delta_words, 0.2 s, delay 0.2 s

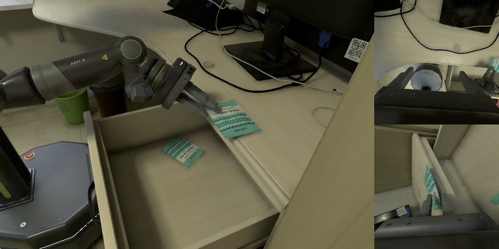R 52 329 453, 83 50 -25, -48 87 15, 20. L -6 111 787, 0 100 0, 40 0 -92, 110. Camera 574, 1 64 77, 100 -1 0

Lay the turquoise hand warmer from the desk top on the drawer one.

R near 1 tipaway 0 close 12 L right 0 tipaway 0
